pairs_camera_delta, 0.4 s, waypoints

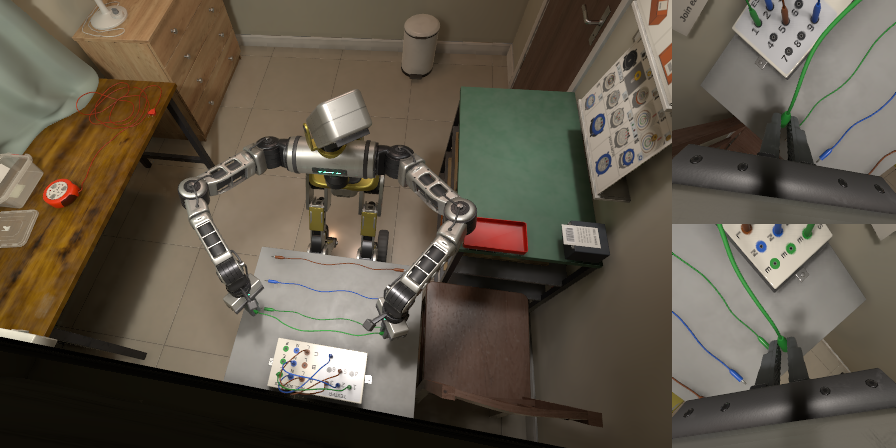R -261 273 1157, 16 68 71, -63 62 -46, 11. L 146 321 1080, -8 65 76, -30 -74 60, 10. Base. Camera 1265, -9 -46 -88

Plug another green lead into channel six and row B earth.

R: position x=+10 y=+15 z=-28 rotation rx=-14.3 ry=+25.4 rz=+0.2 grip=-10 | L: position x=-40 y=+8 z=-9 rotation rx=-7.6 ry=-28.3 rz=+2.9 grip=-10 | base forward=+0 left=+0 turn_left=+0.0
